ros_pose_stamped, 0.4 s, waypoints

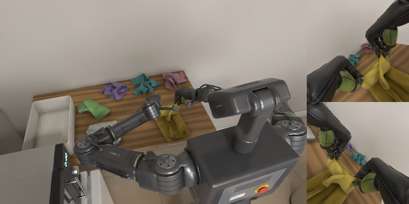R 507 1 1021, 26 18 -95, 86 39 31, 0, tips 14 39 124, 18 53 126, 4 52 126, -13 47 122, -28 49 109. L 501 109 1021, 28 -16 -95, -91 28 -31, 0, tips 14 -38 124, 19 -52 126, 4 -51 124, -12 -47 122, -28 -49 109. Base. Camera -263 336 1863, 69 -18 -71, -29 -96 -3
right_pose: {position: {x: 0.5068, y: 0.0010, z: 1.0207}, orientation: {x: 0.530, y: 0.833, z: 0.149, w: 0.060}}
right_gripper: {position: 0.0000}
right_thumb: {thumb_x: 0.0138, thumb_y: 0.0394, thumb_z: 0.1244}
right_index: {index_x: 0.0184, index_y: 0.0529, index_z: 0.1262}
right_middle: {middle_x: 0.0036, middle_y: 0.0522, middle_z: 0.1260}
right_ring: {ring_x: -0.0129, ring_y: 0.0471, ring_z: 0.1215}
right_little: {little_x: -0.0280, little_y: 0.0491, little_z: 0.1094}
left_pose: {position: {x: 0.5012, y: 0.1093, z: 1.0214}, orientation: {x: -0.583, y: 0.796, z: -0.149, w: 0.067}}
left_gripper: {position: 0.0000}
left_thumb: {thumb_x: 0.0143, thumb_y: -0.0381, thumb_z: 0.1244}
left_index: {index_x: 0.0189, index_y: -0.0519, index_z: 0.1260}
left_middle: {middle_x: 0.0044, middle_y: -0.0515, middle_z: 0.1244}
left_ring: {ring_x: -0.0125, ring_y: -0.0466, ring_z: 0.1218}
left_little: {little_x: -0.0277, little_y: -0.0489, little_z: 0.1091}
base: {forward: 0.0000, left: 0.0000, turn_left: 0.000}

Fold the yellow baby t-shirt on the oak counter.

right_pose: {position: {x: 0.5067, y: 0.0184, z: 1.0200}, orientation: {x: 0.529, y: 0.834, z: 0.148, w: 0.057}}
right_thumb: {thumb_x: 0.0173, thumb_y: 0.0606, thumb_z: 0.1160}
right_index: {index_x: 0.0193, index_y: 0.0377, index_z: 0.1201}
right_middle: {middle_x: 0.0043, middle_y: 0.0460, middle_z: 0.1230}
right_little: {little_x: -0.0279, little_y: 0.0498, little_z: 0.1094}
left_pose: {position: {x: 0.5012, y: 0.1265, z: 1.0208}, orientation: {x: -0.583, y: 0.796, z: -0.148, w: 0.067}}
left_thumb: {thumb_x: 0.0177, thumb_y: -0.0590, thumb_z: 0.1160}
left_index: {index_x: 0.0193, index_y: -0.0382, index_z: 0.1210}
left_middle: {middle_x: 0.0047, middle_y: -0.0486, middle_z: 0.1230}
left_ring: {ring_x: -0.0125, ring_y: -0.0465, ring_z: 0.1217}
left_little: {little_x: -0.0278, little_y: -0.0489, little_z: 0.1091}
base: {forward: 0.0001, left: -0.0150, turn_left: 0.000}
